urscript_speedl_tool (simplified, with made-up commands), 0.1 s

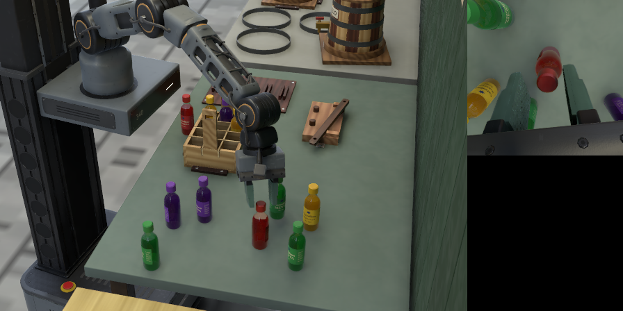R 53 864 1113, 5 96 -29, -99 0 -16, 37. Base. Camera 993, 0 56 83, 100 1 0

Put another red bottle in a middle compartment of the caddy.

speedl(in_tool([-0.012, 0.007, 0.038, 0.00, 0.00, 0.00]), a=5)
rq_move(210)
set_base([0.000, 0.000, 0.00])
